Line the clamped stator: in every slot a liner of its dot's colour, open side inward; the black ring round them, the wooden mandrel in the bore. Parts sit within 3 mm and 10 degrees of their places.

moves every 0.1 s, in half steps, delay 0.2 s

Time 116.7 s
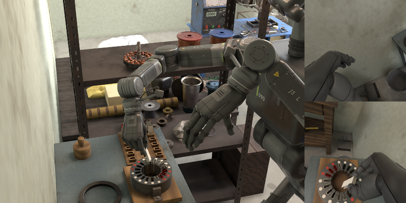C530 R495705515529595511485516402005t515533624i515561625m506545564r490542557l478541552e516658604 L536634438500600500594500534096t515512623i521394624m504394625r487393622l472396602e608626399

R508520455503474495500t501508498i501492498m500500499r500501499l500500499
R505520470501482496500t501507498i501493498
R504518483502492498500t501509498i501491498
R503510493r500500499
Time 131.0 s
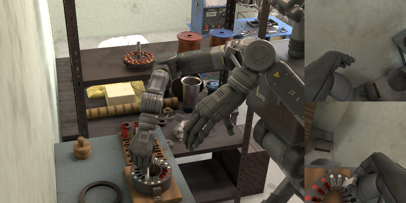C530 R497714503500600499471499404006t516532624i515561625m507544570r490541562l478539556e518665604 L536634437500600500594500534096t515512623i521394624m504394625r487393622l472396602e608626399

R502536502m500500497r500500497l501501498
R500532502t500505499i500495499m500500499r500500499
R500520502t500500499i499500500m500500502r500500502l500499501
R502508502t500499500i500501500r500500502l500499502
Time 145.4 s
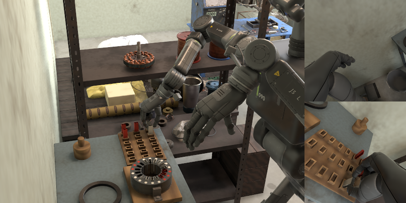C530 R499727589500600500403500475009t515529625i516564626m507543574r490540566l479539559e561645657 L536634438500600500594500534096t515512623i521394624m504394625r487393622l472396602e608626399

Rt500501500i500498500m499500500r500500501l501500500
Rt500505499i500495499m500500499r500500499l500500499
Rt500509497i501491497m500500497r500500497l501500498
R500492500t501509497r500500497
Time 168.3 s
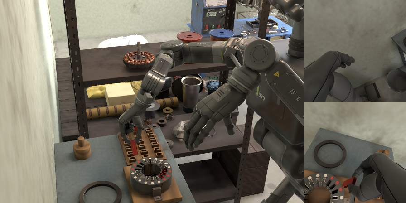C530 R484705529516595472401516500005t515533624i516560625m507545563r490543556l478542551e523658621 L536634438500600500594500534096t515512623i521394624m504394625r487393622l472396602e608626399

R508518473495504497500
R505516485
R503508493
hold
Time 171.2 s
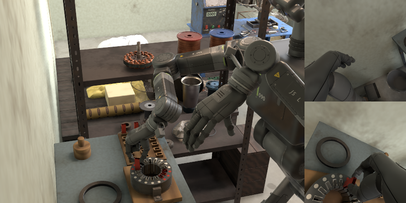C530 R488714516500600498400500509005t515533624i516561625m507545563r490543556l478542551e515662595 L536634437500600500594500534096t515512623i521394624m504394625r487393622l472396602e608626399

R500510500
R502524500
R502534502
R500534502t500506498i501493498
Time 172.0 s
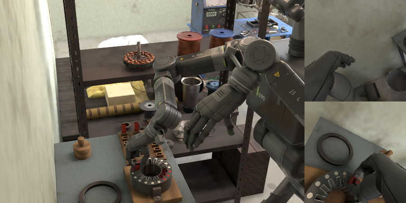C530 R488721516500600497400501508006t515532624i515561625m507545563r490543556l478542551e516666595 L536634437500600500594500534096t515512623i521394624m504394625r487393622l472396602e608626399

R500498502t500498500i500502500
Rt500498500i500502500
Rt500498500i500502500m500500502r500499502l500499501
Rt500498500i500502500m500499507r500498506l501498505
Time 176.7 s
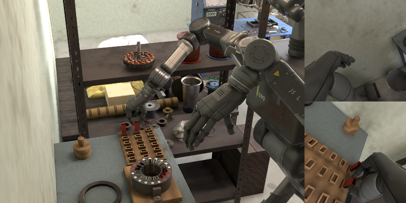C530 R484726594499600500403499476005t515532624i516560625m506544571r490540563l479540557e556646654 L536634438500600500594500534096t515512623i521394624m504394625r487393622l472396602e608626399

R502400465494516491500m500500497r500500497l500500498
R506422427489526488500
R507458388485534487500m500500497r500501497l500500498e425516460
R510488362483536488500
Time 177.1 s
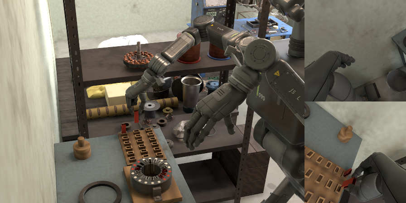C530 R484710591502600498402501480005t515532624i516560625m506544567r490541560l479540554e558644656 L536634438500600500594500534096t515512623i521394624m504394625r487393622l472396602e608626399

R507498353481538490500m500500497l500501498
R510502356481536490500m500501498r499501499
R511500368482534492500
R511498378482530494500e425524406
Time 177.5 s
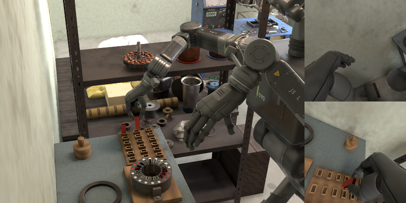C530 R486705566508599485400508503005t515532624i516560625m506544564r491541557l479541552e541648644 L536634438500600500594500534096t515512623i521394624m504394625r487393622l472396602e608626399

R512498393485528495500r500501499l500501499
R510502408487524497500
R509506422487522499500
R506514437489518498500
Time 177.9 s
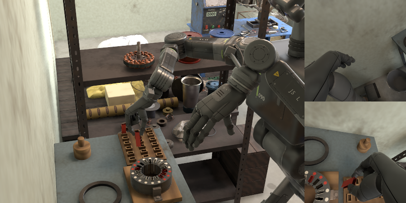C530 R488705541508596472404515523005t515532624i516560625m506545563r490542556l478541551e526654626 L536634438500600500594500534096t515512623i521394624m504394625r487393622l472396602e608626399

R506520454491514498500
R505522470494510499500
R504516483
R503510493498502500500
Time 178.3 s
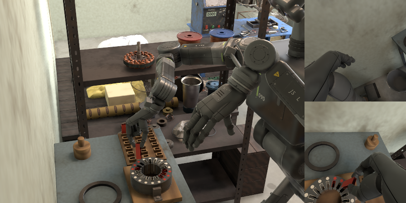C530 R488708527505593464408518534005t515532624i516560625m506545563r490543556l478542551e520659614 L536634437500600500594500534096t515512623i521394624m504394625r487393622l472396602e608626399

hold
R502500500
hold
Rt502508498
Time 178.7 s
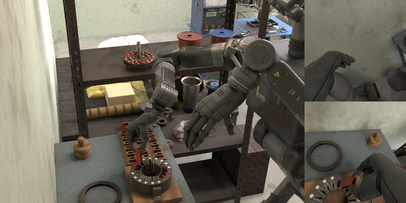C530 R489710524504593463409519537005t515532624i516560625m506545563r490543556l478542551e520661612 L536634438500600500594500534096t515512623i521394624m504394625r487393622l472396602e608626399

hold
hold
R503498503
R503498505
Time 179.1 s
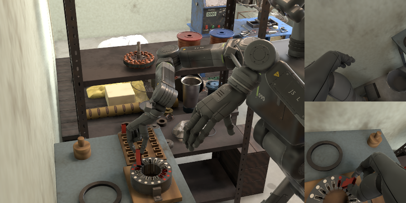C530 R489710524504593463409519536005t516532624i516560625m506545563r490543556l478542551e519661612 L536634438500600500594500534096t515512623i521394624m504394625r487393622l472396602e608626399

hold
hold
hold
R500504502500498502500
R500510500500496502500
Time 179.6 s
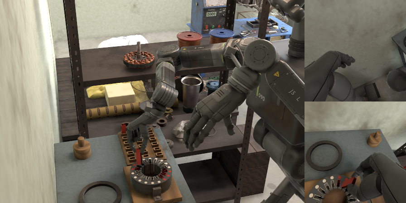C530 R489710525504593463409519536005t516532624i516560625m506545563r490543556l478542551e520661612 L536634438500600500594500534096t515512623i521394624m504394625r487393622l472396602e608626399

R502512502500496502500
R502508502
R501504506
R500502508
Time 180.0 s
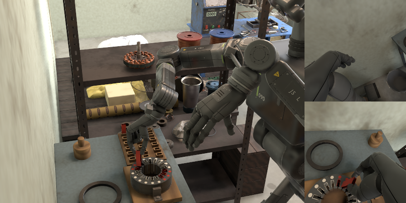C530 R489712525504593463408518534005t516532624i516560625m506545563r490543556l478542551e520662613 L536634438500600500594500534096t515512623i521394624m504394625r487393622l472396602e608626399

R500502508502500500500
R499500504506500499500
R500500490523504501500e478488450
R504498474542506505500
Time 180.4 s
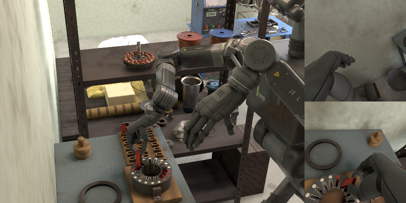C530 R489713526504593464408518535005t516532624i516560625m506545563r490543556l478542551e520662613 L536634438500600500594500534096t515512623i521394624m504394625r487393622l472396602e608626399

R508498463553504508500
R508500463551504509500
R505500476534502507500
hold
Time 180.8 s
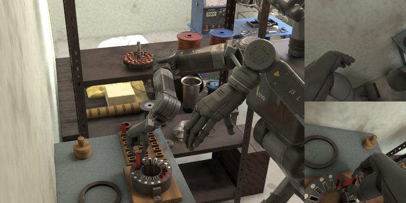C530 R489714522501600490408504540005t516532624i516560625m506545563r490543556l478542551e515660598 L536634438500600500594500534096t515512623i521394624m504394625r487393622l472396602e608626399

hold
hold
hold
R502512500
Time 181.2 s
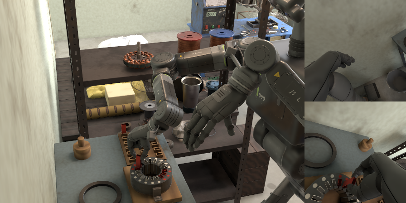C530 R489714520498600501409498541005t516532624i516560625m506545563r490543556l478542551e513659588 L536634437500600500594500534096t515512623i521394624m504394625r487393622l472396602e608626399

R502524500
R502534502
R501534504t500506498i500494498
R501526504500500500500t500502499i500498499
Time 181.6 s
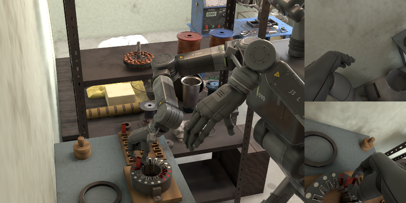C530 R489717520498600501409498541005t516532624i516560625m506545563r490543556l478542551e514661588 L536634437500600500594500534096t515512623i521394624m504394625r487393622l472396602e608626399

R502516502t500499500i500501500
Rt500499500i500501500
Rt500498500i500502500
R500498502t500498500i500502500
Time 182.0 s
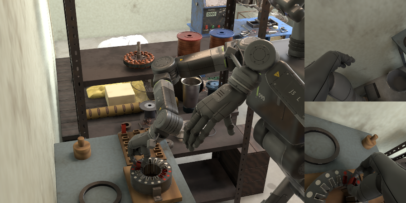C530 R489722520499600501409498541007t516531624i516561625m506545563r490543556l478542551e514664588 L536634437500600500594500534096t515512623i521394624m504394625r487393622l472396602e608626399

Rt500497500i500503500
Ri500503500m500498503r500500503l500498503
R500492502m500498505r500499504l500499503e498490498
R500480502t499499500i499502500m500499509r500498507l501498506
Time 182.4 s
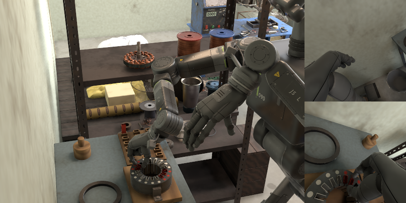C530 R489722520499600501409498541011t516528624i516564625m506545563r490543556l478542551e515664588 L536634437500600500594500534096t515512623i521394624m504394625r487393622l472396602e608626399

R499466513500494500500m500500506l500500504
R493458541500486500500m500500503r500500503l500500503
R482458574500476500500m500500502r500500502l500500502
R472474609500470498500m500500502r500500502e522462632
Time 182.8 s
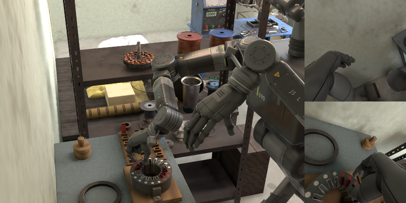C530 R489718521499600501408498538013t515527624i515567625m506543571r490541563l478540557e514661589 L536634437500600500594500534096t515512623i521394624m504394625r487393622l472396602e608626399

R466490631500466498500e543466650
R466498639500464498500m500501502r500500502l501500501e562470654
R466498637498464500500r500499501e575470641
R466500637498464500500l500499501
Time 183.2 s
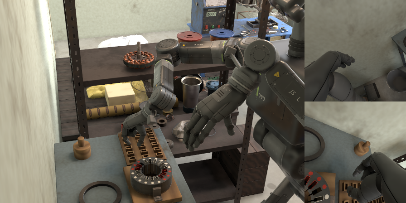C530 R483714543499600501402499519013t515527624i515567625m507543573r490541565l478540558e518655612 L536634438500600500594500534096t515512623i521394624m504394625r487393622l472396602e608626399

R466496631500466500500l500499501
R470498622500468500500
R473502607500472500500
R477512589500476500500
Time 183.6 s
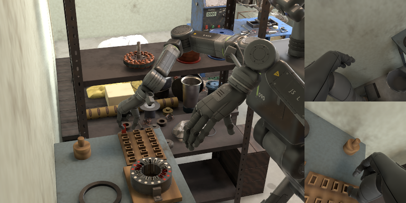C530 R476714569500600500400500494013t515527624i515567625m507544574r490540566l478539560e534649638 L536634438500600500594500534096t515512623i521394624m504394625r487393622l472396602e608626399

R482520572500480500500
R486526555500484500500
R490526537500490500500
R495522522
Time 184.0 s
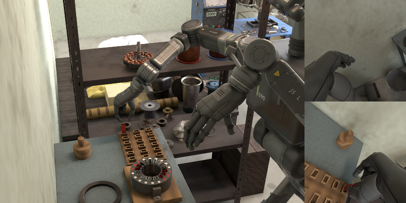C530 R472717587500600500402500479013t515527624i515567625m507544574r490540566l479539560e546647648 L536634438500600500594500534096t515512623i521394624m504394625r487393622l472396602e608626399

R498514511
R499504504
hold
hold
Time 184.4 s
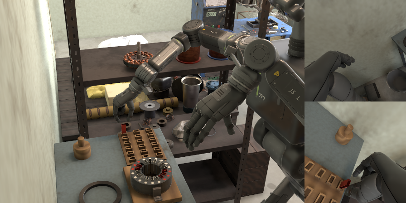C530 R471721591500600500403500476013t515527624i515567625m507544574r490540566l479539560e548647649 L536634438500600500594500534096t515512623i521394624m504394625r487393622l472396602e608626399

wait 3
R501498496
hold
R501498496
hold
hold
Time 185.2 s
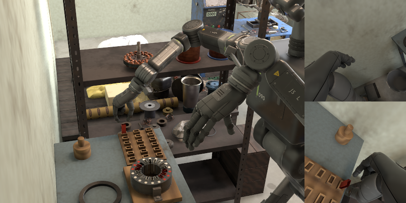C530 R470721591500600500403500476013t515527624i515567625m507544574r490540566l479539560e548647649 L536634438500600500594500534096t515512623i521394624m504394625r487393622l472396602e608626399

hold
R502518500
R502536500500498500500t500502500i500498500
R502536500t500504500i500496500
R500518500
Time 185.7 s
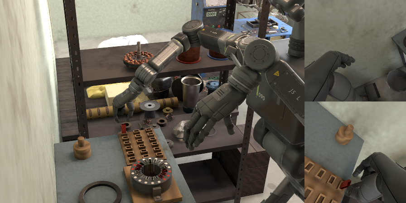C530 R470722591500600500403500476013t515527624i515567625m507544574r490540566l479539560e547648649 L536634438500600500594500534096t515512623i521394624m504394625r487393622l472396602e608626399

R502506500t500504500i500496500
R502500500t500503499i500497499m500500499l500500499
Rt500500501i500499500m499500500l501500500
Rt500501500i500498500
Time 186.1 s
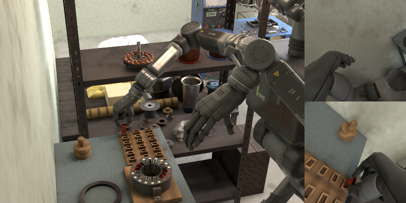C530 R470728591500600500403500475007t515531624i515563625m507544574r490540566l479539560e546649648 L536634438500600500594500534096t515512623i521394624m504394625r487393622l472396602e608626399

Rt501506499i501494499m500500498r500501498l500500499
R500490500t501509497i502491497m500500497r500500497l500500497
R502476500m500500497r500500497l501500497
R502452500t500509497i501491497m500500497r500500497l501501497
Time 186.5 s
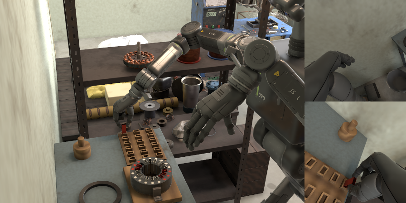C530 R471728591500600500403500475006t515532624i515561625m506544574r490540565l479539559e546649648 L536634438500600500594500534096t515512623i521394624m504394625r487393622l472396602e608626399

R502428498m500500497r500500497
R504410491498508498500t501509498m500500497r500500497l500500498
R509404477495522495500m500500497r500500497l500500498
R519420448490538490500e481484490
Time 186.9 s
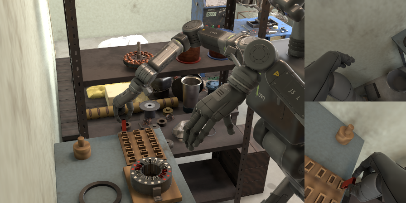C530 R470720591500600500403500475004t515533624i516560625m506544570r490540561l479540555e548647650 L536634438500600500594500534096t515512623i521394624m504394625r487393622l472396602e608626399

R534456406485550489500m500500497r500501497l500501498e451494466
R545486375481556490500e430508444
R550498361479560490500m500500497l500501498e418516427
R550500368480558492500e417516416
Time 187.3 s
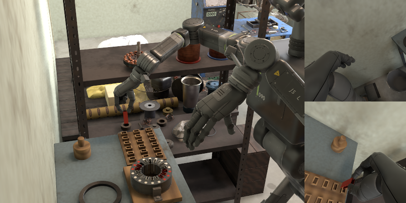C530 R474705581504600492400504497005t515533624i516560625m506544566r490540558l479540553e545644648 L536634438500600500594500534096t515512623i521394624m504394625r487393622l472396602e608626399

R548498376480554494500m500501498r499501499l500501499
R544498387481548496500
R541498400481544498500
R536504414485538499500r500502499
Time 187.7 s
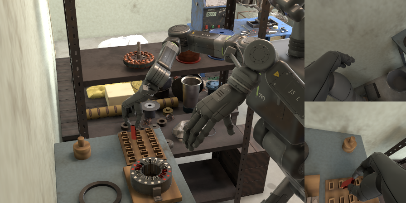C530 R484705554503597477407511534005t515533624i516560625m506544563r490541557l478541551e529648632 L536634438500600500594500534096t515512623i521394624m504394625r487393622l472396602e608626399

R531508427488534501500e463522420
R525514441490528500500e473518434
R519520457490522500500e483516453
R514522472494516501500e490518467
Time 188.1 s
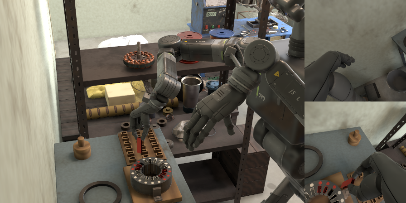C530 R490706535496594467419516557005t515533624i516560625m506545563r490543556l478542551e519653615 L536634438500600500594500534096t515512623i521394624m504394625r487393622l472396602e608626399

R509516484496508501500
R506510492498504500500
hold
hold
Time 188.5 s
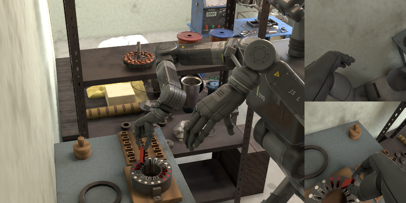C530 R493710528491593464426519565005t515533624i516560625m506545563r490543556l478542551e517656607 L536634437500600500594500534096t515512623i521394624m504394625r487393622l472396602e608626399

hold
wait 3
R501498504
hold
hold
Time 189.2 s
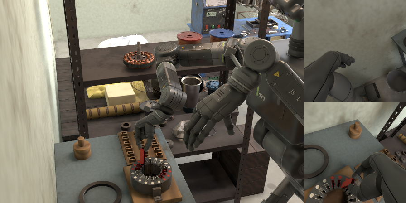C530 R493710528491593463427519566005t515533624i516560625m506545563r490543556l478542551e517657607 L536634438500600500594500534096t515512623i521394624m504394625r487393622l472396602e608626399

hold
R503500503501502504500
R503504505501502506500
R505506505501502506500
R503504503
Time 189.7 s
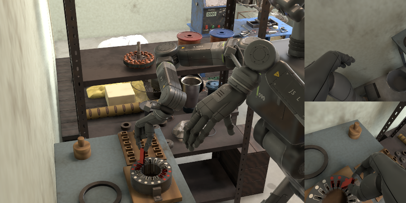C530 R493710528490593464427518566005t515533624i516560625m506545563r490543556l478542551e517657607 L536634438500600500594500534096t515512623i521394624m504394625r487393622l472396602e608626399

R503504503
R502502508
R502502510502500498500
R499500506505500497500
